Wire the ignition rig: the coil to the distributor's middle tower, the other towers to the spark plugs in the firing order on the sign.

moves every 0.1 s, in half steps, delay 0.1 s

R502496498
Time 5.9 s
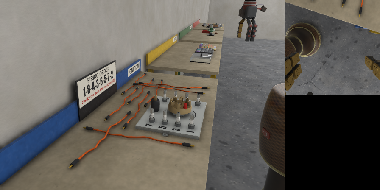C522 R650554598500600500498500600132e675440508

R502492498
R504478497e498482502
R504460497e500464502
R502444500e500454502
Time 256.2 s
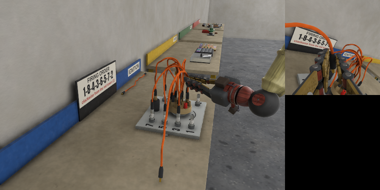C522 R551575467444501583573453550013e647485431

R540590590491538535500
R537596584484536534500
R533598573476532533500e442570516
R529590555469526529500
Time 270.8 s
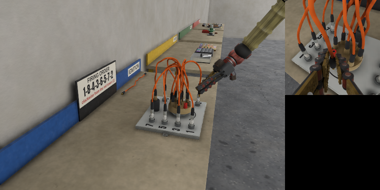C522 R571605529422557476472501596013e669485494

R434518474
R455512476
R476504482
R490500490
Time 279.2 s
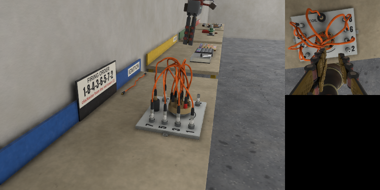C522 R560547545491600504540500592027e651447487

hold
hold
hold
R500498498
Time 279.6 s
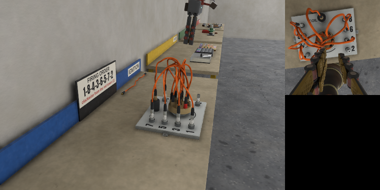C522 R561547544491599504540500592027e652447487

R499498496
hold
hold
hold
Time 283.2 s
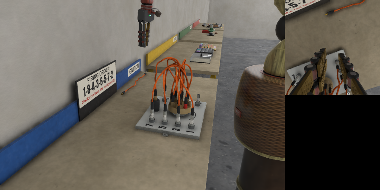C522 R505562593495600503564501577027e594456537

R454598538493560495500
R457600539493560495500
R462600542491560498500
R464596542492560500500
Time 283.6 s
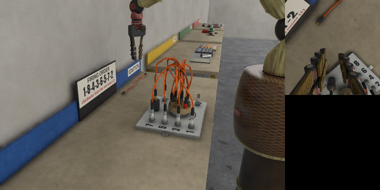C522 R495583602501600498590500543027e579476547

R468588543493560505500
R469580541494560509500
R475570540495560513500
R479564537497560515500
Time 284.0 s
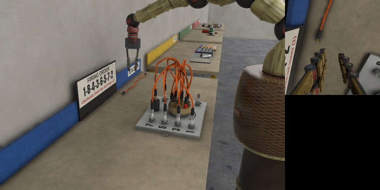C522 R488602612496600492600504501027e572498557

R481562536497560515500
R480564533497556515500
R481566526498544513500
R483566516500530510500
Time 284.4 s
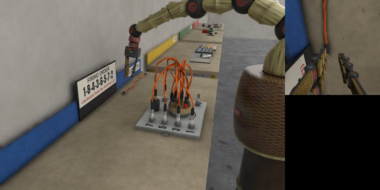C522 R483616619484599493591512461027e572510562

R487554505501516506500
R493538497
R498514498
R502500498
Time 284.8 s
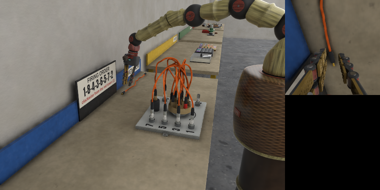C522 R480628621481598495587514452027e571520563

hold
R505496497
hold
R504496497
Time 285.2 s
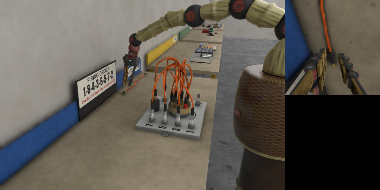C522 R480628621481598495587515452027e571520563

R505494497
hold
hold
hold
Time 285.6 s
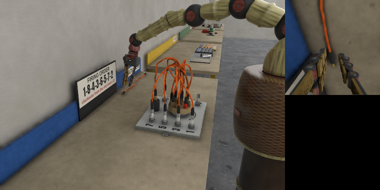C522 R480628621481598495587515452027e571520563

hold
R498498492500492502500
R491504487500482502500
R485520485500478500500
R483534485500478500500
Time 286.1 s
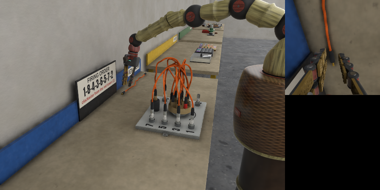C522 R479628620480598494589516458027e570521563

R487542486500486500500
R492538491
R498526492
R503514493
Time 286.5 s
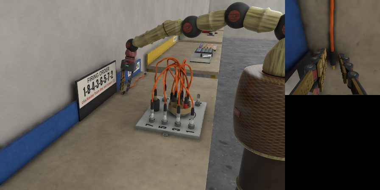C522 R475637618482598492593515467027e568535563

R503502495
hold
hold
hold
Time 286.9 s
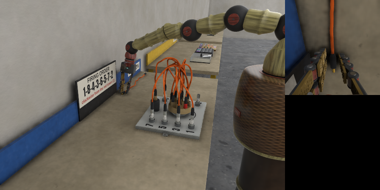C522 R475639618481598492593515467027e568538563

R507496495
hold
R507496495500500500473
hold
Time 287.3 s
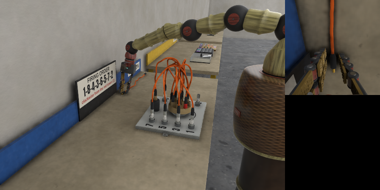C522 R475639618481598492593515467027e568538563

hold
hold
hold
hold
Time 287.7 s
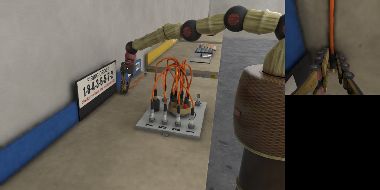C522 R475640618482598492593515467014e568538563

hold
hold
hold
hold
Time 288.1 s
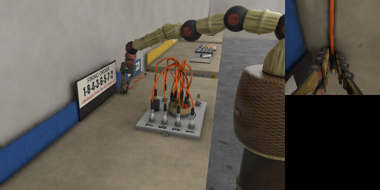C522 R475640618481598492593515467013e568538563

hold
hold
hold
hold
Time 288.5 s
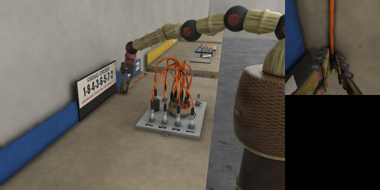C522 R475640618481598492593515467013e568538563

R507492495
hold
R507492495
hold
hold
